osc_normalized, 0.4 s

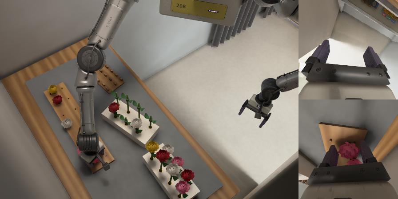R 574 -319 876, -1 0 -100, 91 -41 -1, 61. L 253 337 956, 31 -14 -94, -42 -91 0, 94. Base. Camera 1001 1 2131, -53 -10 -84, -22 98 2

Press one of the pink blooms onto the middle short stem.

[0.002, -0.002, -0.003, 0.003, 0.002, 0.000, -0.21, 0.000, 0.000, 0.000, 0.000, 0.000, 0.000, -1.00, 0.000, 0.000, 0.000]
